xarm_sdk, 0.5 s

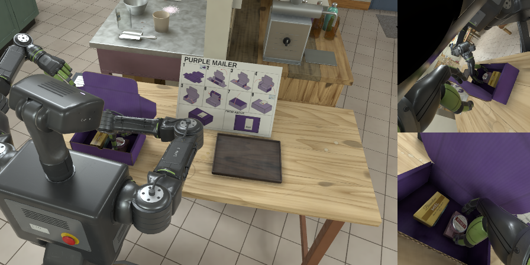R 457 102 48, 0 -1 -100, 99 10 0, 65, tips 16 8 124, 23 88 126, 6 88 125, -10 40 61, -22 40 55. L 519 326 216, 15 -53 -83, 48 78 -41, 55, tips 15 -12 124, 24 -82 125, 7 -82 125, -10 -40 67, -21 -39 59. Base. Camera -393 -429 1051, 69 17 -70, 28 -96 5
right.set_servo_cartesian([457.3, 102.3, 48.4, 179.8, 0.3, 95.9])
right.set_gripper_position(574)
right.move_thumb(15.5, 8.2, 124.2)
right.move_index(23.2, 87.7, 125.6)
right.move_middle(6.5, 88.2, 125.3)
right.move_ring(-10.1, 39.9, 60.5)
right.move_little(-22.0, 39.9, 54.7)
left.set_servo_cartesian([518.6, 326.1, 215.7, -153.9, 21.9, 158.8])
left.set_gripper_position(484)
left.move_thumb(14.8, -12.0, 124.2)
left.move_index(23.7, -81.7, 125.5)
left.move_middle(6.6, -81.7, 125.2)
left.move_ring(-10.0, -40.5, 66.7)
left.move_little(-20.9, -39.5, 59.3)
base.move(0.0, 0.0, 0.0)

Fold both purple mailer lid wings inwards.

right.set_servo_cartesian([457.5, 102.2, 51.5, 179.7, 0.3, 95.9])
right.set_gripper_position(522)
right.move_thumb(15.4, 9.7, 124.4)
right.move_index(23.8, 83.3, 125.6)
right.move_middle(6.3, 84.8, 125.3)
right.move_ring(-10.0, 40.0, 64.9)
right.move_little(-20.9, 39.3, 59.6)
left.set_servo_cartesian([518.7, 326.1, 215.6, -154.0, 21.8, 158.7])
left.set_gripper_position(483)
left.move_thumb(14.9, -12.1, 124.3)
left.move_index(24.0, -81.1, 125.5)
left.move_middle(6.5, -81.8, 125.8)
left.move_ring(-10.2, -40.3, 67.2)
left.move_little(-20.6, -39.5, 59.4)
base.move(0.0, 0.1, 0.0)
